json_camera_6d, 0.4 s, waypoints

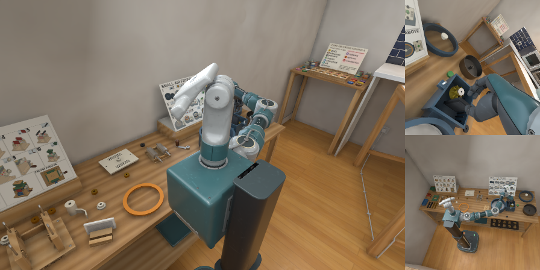R 205 -156 1367, 8 88 46, 67 -39 63, 21, tips 14 29 125, 24 64 126, 6 65 125, -10 40 66, -22 39 59. Base. Camera 815, 5 -83 -55
{"arm": {"position": [0.205, -0.156, 1.367], "rotation": [-0.737, -0.259, 0.625, 0.672, -0.387, 0.631], "gripper": 0.021, "thumb": [0.014, 0.029, 0.125], "index": [0.024, 0.064, 0.126], "middle": [0.006, 0.065, 0.125], "ring": [-0.010, 0.040, 0.066], "little": [-0.022, 0.039, 0.059]}, "base": [0.000, 0.000, 0.000]}

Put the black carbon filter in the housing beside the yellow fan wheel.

{"arm": {"position": [0.206, -0.171, 1.357], "rotation": [-0.736, -0.259, 0.625, 0.672, -0.387, 0.631], "gripper": 0.022, "thumb": [0.015, 0.028, 0.125], "index": [0.024, 0.065, 0.126], "middle": [0.006, 0.066, 0.125], "ring": [-0.010, 0.040, 0.066], "little": [-0.021, 0.039, 0.058]}, "base": [0.000, 0.000, 0.000]}
